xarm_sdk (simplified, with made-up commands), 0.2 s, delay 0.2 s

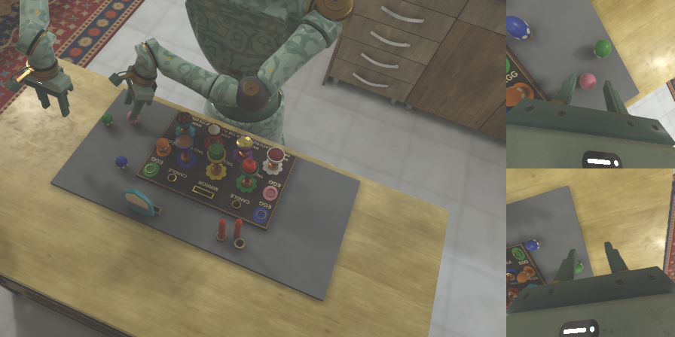R 569 -352 163, 13 -1 -99, -1 -100 1, 50. L 433 -219 81, 27 -29 -92, -71 -71 1, 50. Base. Camera 1069 330 1096, -50 -12 -86, -37 92 9
right.set_servo_cartesian([569.4, -352.4, 162.7, 179.5, -7.7, -0.7])
right.set_gripper_position(390)
left.set_servo_cartesian([432.8, -218.6, 80.9, 179.2, -23.3, -44.7])
left.set_gripper_position(384)
base.move(0.0, 0.0, 0.0)

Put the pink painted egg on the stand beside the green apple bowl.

right.set_servo_cartesian([569.4, -352.4, 162.5, 179.5, -7.7, -0.6])
left.set_servo_cartesian([433.4, -217.5, 78.6, 179.1, -23.3, -44.6])
base.move(0.0, 0.1, 0.0)
